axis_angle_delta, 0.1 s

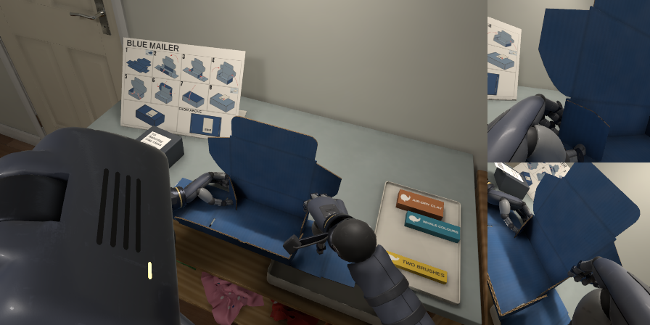R 493 -147 921, 24 5 -97, 82 52 23, 89, tips 15 -5 124, 21 99 125, 4 99 125, -13 99 121, -28 99 105. L 587 110 819, 29 -84 -46, -89 -5 -46, 34, tips 22 -25 123, 21 -76 126, 5 -72 126, -12 -69 122, -25 -74 109. Base. Camera -27 -184 1601, 67 28 -69, 40 -92 1

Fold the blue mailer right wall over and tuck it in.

right position: -0.9 -4.0 -1.4; rotation: 0.22 -0.42 -0.88 15.9; gripper: 8.9; thumb: 0.0 -0.1 0.0; index: 0.0 0.0 0.0; middle: 0.0 0.0 -0.1; ring: 0.0 0.0 0.0; little: 0.0 0.0 0.0
left position: 0.0 -0.3 -1.2; rotation: 0.02 0.99 -0.17 1.2; gripper: 4.0; thumb: -0.6 0.6 0.1; index: 0.0 0.1 0.0; middle: 0.0 0.0 0.0; ring: -0.1 0.0 0.0; little: -0.3 0.2 0.0
base: 0.0 0.0 0.0
